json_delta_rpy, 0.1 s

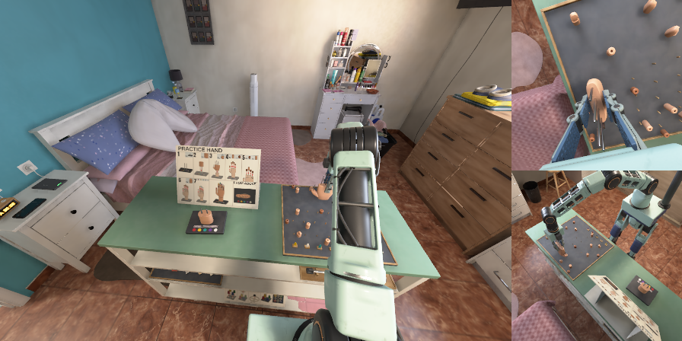R 653 -167 912, 0 0 -100, -100 1 0, 30. Base. Camera 5 142 1543, 76 6 -65, 8 -100 0

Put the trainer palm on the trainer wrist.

{"arm": {"position": {"x": 0.0, "y": 0.0, "z": 3.5}, "grip": 0.00}}
